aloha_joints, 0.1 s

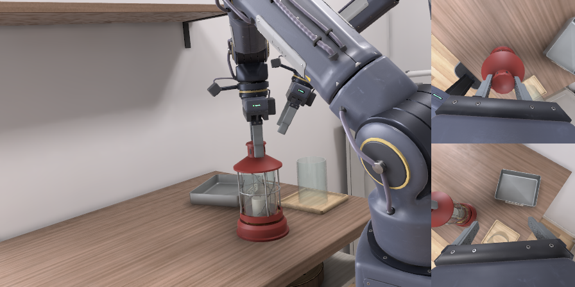R joints 4 23 -3 99 3 34 132, 542 -234 215, 40 28 -88, 57 -82 0, 110. L joints -19 47 22 82 -35 69 -85, 476 -30 199, 1 -1 -100, 67 -74 1, 47. Torso joints 559. Base. Camera -114 749 413, 67 -72 -19, -74 -66 -9
[-0.326, 0.828, 0.378, 1.433, -0.606, 1.201, -1.485, 0.43, 0.070, 0.399, -0.058, 1.735, 0.050, 0.599, 2.308, 1.00, 0.559, 0.000, 0.000, 0.000]

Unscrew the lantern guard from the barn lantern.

[-0.382, 0.817, 0.268, 1.446, -0.533, 1.156, -1.049, 0.33, 0.068, 0.398, -0.059, 1.733, 0.049, 0.601, 2.310, 1.00, 0.559, 0.000, 0.000, 0.000]
